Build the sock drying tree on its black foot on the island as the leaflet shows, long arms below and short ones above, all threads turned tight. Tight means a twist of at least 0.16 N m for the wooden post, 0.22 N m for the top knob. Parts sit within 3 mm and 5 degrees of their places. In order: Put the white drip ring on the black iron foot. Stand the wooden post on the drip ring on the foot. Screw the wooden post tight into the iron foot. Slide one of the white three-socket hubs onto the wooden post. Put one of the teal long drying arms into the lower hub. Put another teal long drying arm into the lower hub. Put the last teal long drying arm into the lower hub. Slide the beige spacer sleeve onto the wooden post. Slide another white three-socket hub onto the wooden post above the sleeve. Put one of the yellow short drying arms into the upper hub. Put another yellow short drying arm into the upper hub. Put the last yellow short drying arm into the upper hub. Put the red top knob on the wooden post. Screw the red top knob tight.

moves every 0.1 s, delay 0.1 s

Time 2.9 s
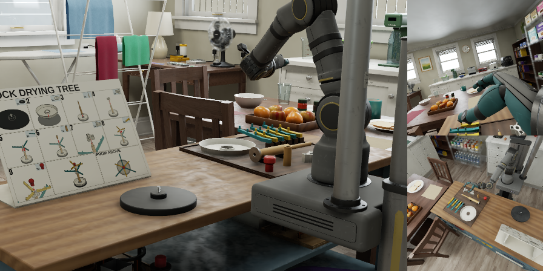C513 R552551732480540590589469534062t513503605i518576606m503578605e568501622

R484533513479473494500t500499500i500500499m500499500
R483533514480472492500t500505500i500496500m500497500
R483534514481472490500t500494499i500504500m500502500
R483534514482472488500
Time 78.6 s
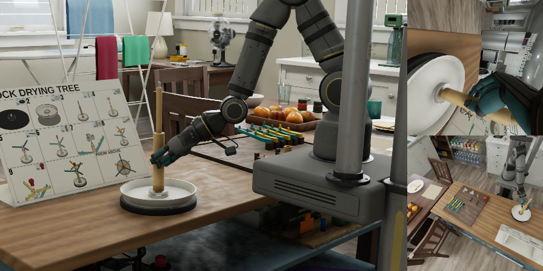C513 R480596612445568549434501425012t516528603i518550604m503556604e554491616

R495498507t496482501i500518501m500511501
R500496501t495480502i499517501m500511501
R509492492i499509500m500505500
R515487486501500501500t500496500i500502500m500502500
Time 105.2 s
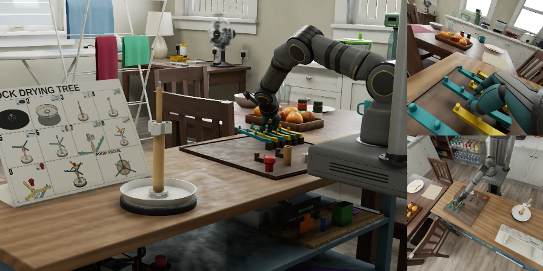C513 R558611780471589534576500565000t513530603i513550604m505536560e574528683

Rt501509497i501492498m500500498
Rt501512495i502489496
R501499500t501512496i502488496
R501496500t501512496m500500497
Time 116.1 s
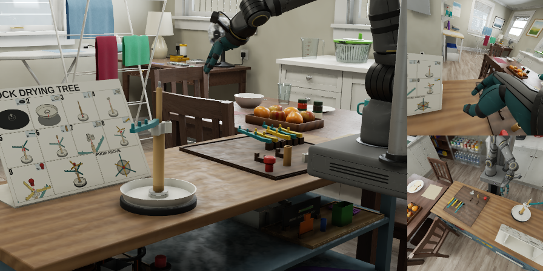C513 R506544661451587498493498600014t512521605i513558605m506536563e609483640

R514519567500517496500
R515521566500516496500
R516522565500516496500
R518523565499516496500
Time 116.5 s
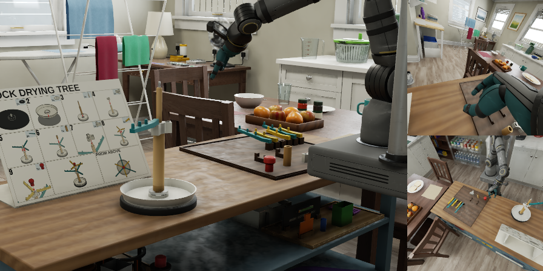C513 R511551687456590508515499599014t512521605i513558605m506536563e603485641

R520525563499515497500
R522526562499515497500
R525526561499515497500
R526527560498515497500
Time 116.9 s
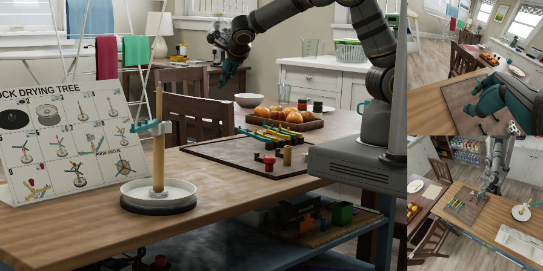C513 R518561711463592515534499594014t512521605i513558605m506536563e593489643

R529528559498514497500
R531529557498513497500
R533529556499513498500
R535530554499512499500
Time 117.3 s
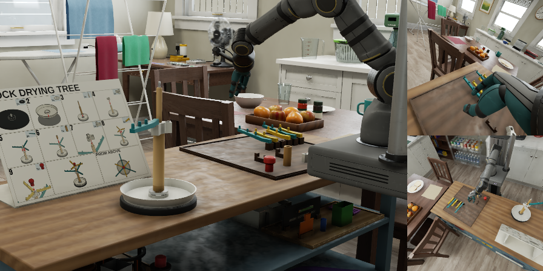C513 R529572733470594518551500586014t512521605i513558605m506536563e583496651

R537530553500512500500
R538530552500511500500
R539530551501510501500
R541530551502509502500
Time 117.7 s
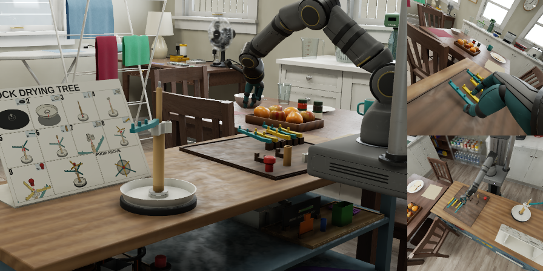C513 R542583754474594522564500577014t512521605i513558605m506536563e577504663

R542529550503508503500
R542528550504507504500
R541527548505505504500
R539526546505504505500
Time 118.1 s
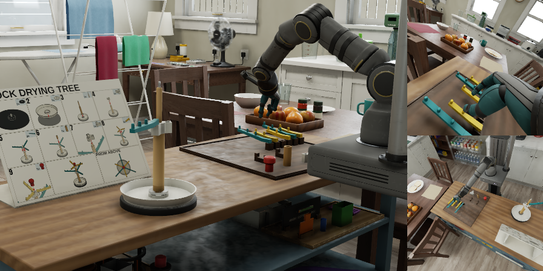C513 R558595773474593527572500569014t512521605i513558605m506536563e577514676

R533522538505503504500
R525516529504503504500
R514508517
hold
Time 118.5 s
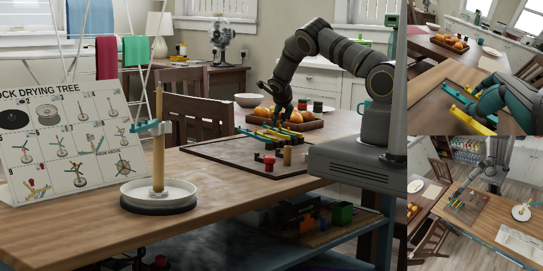C513 R570603788471590533576500566014t512521605i513558605m506536563e580523687

hold
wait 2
R500500500
hold
hold
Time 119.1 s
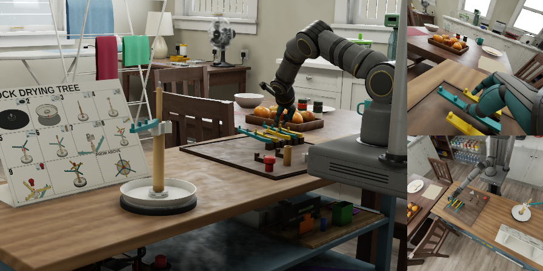C513 R572604790470589534576500565014t512521605i513558605m506536563e581524688

hold
hold
hold
R500500499
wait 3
R498502501t501504500i500499501
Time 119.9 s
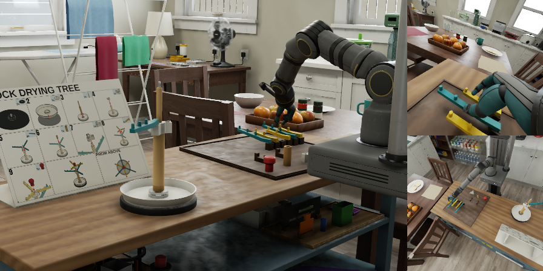C513 R572604790470589534576500565014t512521605i513558605m506536563e581524688

R495505502i500497501
R495509502t501502500i500499500
R496513501501500500500t500507498i500494498m500500499
R498513500t500501500i500498500m499500500
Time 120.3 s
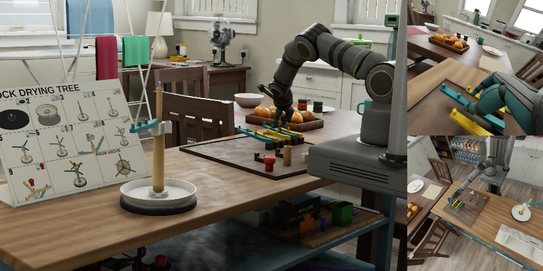C513 R570607790470589534576500565009t513524605i513556605m506536563e580526689

R499513500
hold
R500504500
R500500500t500499500
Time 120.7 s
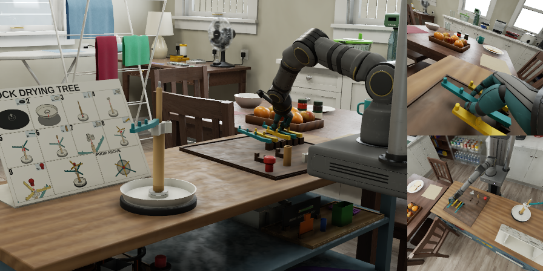C513 R570611790470589535576500565008t513525605i513554606m505536562e579530689

hold
hold
Rt500505500i500494500
hold
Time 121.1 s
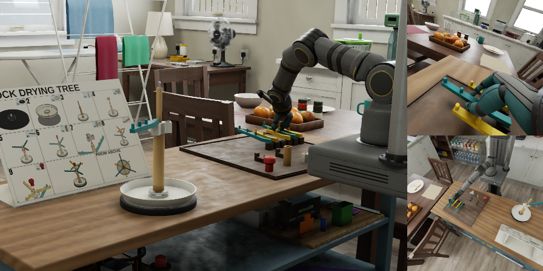C513 R570611790470589535576500565008t513525605i513554606m505536562e579530689

Rt500505500i501493500
Rt500502500
Rt500507498i501492497m500500499
Rt501513495i502486494m501500497
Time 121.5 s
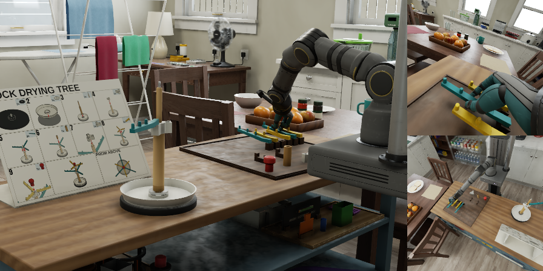C513 R570611790470589535576500565002t513528605i514549607m505536562e579530689

Rt502517493i503483492
Ri503484493m500500497
R500497500t502517494i502484493m500500497
R500494501
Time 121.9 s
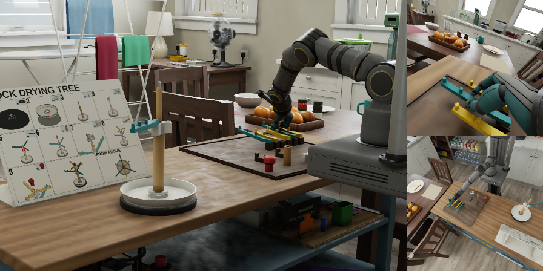C513 R570611790470589535576500565001t513529604i516548606m505536559e579530689

R500489501m500500497
R499484501
R500478501
R500473501i500484493m500500498
